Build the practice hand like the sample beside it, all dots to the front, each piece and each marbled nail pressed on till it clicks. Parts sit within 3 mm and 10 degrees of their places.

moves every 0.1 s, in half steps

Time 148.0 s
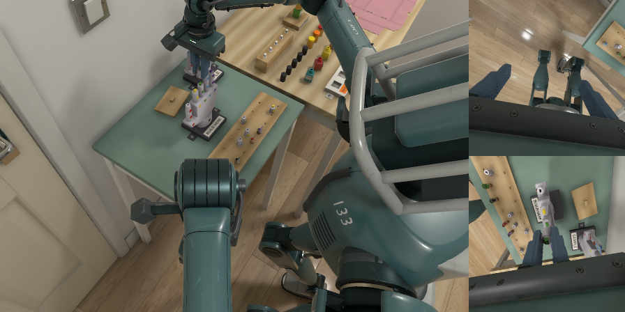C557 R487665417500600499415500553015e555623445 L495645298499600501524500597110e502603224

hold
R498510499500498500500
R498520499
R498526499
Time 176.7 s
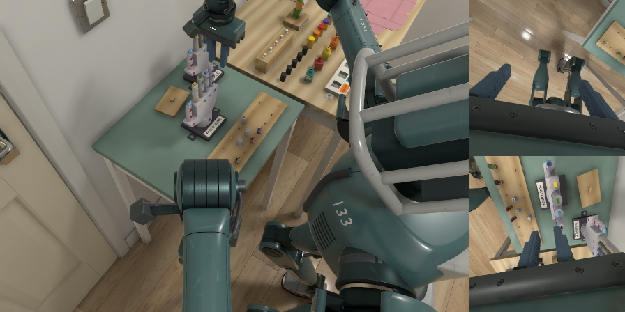C557 R499660420499600500413499549023e565624448 L495645298499600500524500597110e502603224

R554578437498502499500
R550590439
R543596447
R539602454
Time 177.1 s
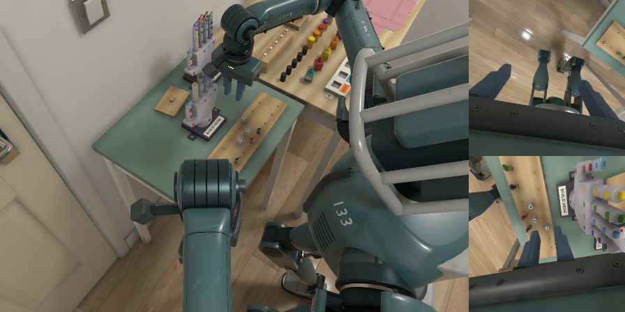C557 R509678408500600500414500550023e570629450 L495645298499600501524500597110e502603224

R532606463
R524610472e495528504
R515598483e492522502
R508578491e489514498
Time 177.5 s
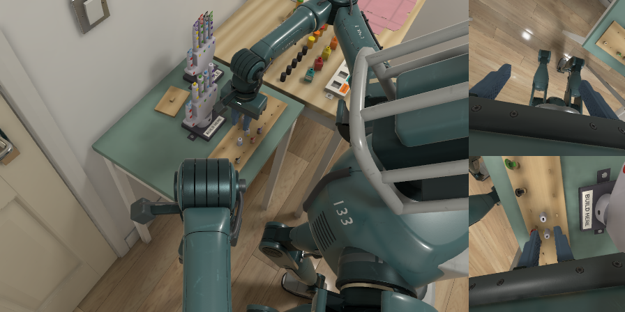C557 R514700402500600500414500551023e569635451 L495645298499600500524500597110e502602224

R502550497e495512501
R500520500
hold
hold
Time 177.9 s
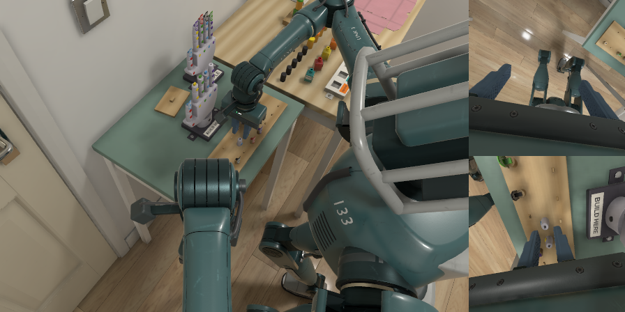C557 R514706402500600500414500551023e568636451 L495645298499600500524500597110e502602224

R500500500
R499510497500498500500
R501528494500496500500
R501540494
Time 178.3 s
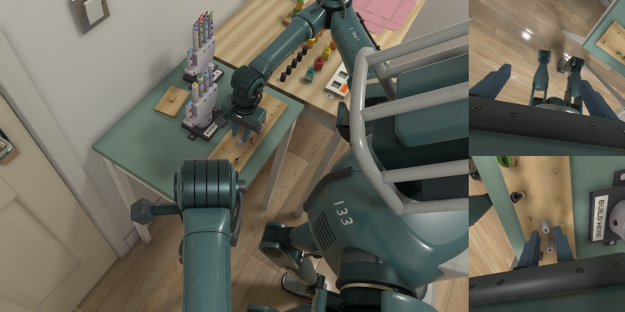C557 R515710401500600500413500549023e567637451 L495645298499600500524500597110e502602224

R502540497
R501530498
R500520500
R498510499
